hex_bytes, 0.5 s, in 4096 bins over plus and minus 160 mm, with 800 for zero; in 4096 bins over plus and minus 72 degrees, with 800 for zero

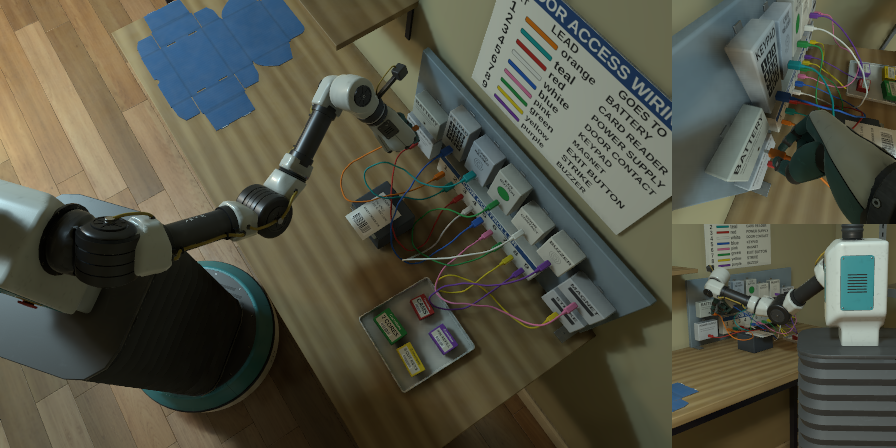R 131 1053 642, 37 79 49, 52 26 -81, 2, tips 16 35 124, 16 58 125, 7 45 62, -11 43 56, -22 42 51. Base. Camera 1216, -4 93 36, 100 5 0

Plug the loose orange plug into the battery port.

8617FE84E7F67EF815FFF800800800800800800800800800800800800800800800800800800
